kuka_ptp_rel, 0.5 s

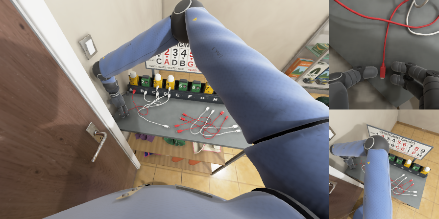R joints 99 -15 -119 84 -59 12 -28, 649 317 16, 0 0 -100, -79 -61 0, 28, tips 0 -26 159, 15 24 160, -15 25 160. Torso joints 707. Base. Camera 132 2 716, 62 2 -79, 3 -100 0

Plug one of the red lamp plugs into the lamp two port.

PTP_REL {A1 -1.82, A2 0.28, A3 0.81, A4 -0.98, A5 -1.29, A6 -1.36, A7 -0.82}
GRIP(16.2)
SET_thumb({thumb_x 0.0, thumb_y 1.6, thumb_z -0.6})
SET_index({index_x 0.0, index_y -3.3, index_z -0.8})
SET_middle({middle_x 0.0, middle_y -3.3, middle_z -0.7})
SET_torso({t1 -1.1})
